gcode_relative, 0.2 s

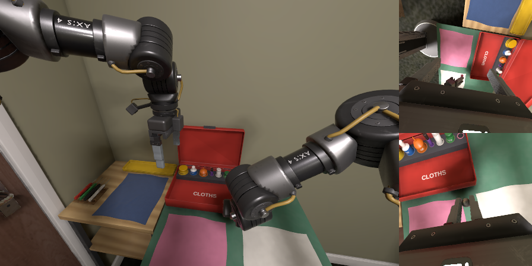R 509 -34 127, 57 5 -82, 8 -100 0, 19. L 484 192 364, 0 0 -100, 100 0 0, 110. Base. Camera 139 21 613, 87 20 -45, 22 -98 0

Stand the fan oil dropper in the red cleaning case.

T1 G91 G1 X41.6 Y0.2 Z10.7 A0.0 B0.0 C0.0 S13.0
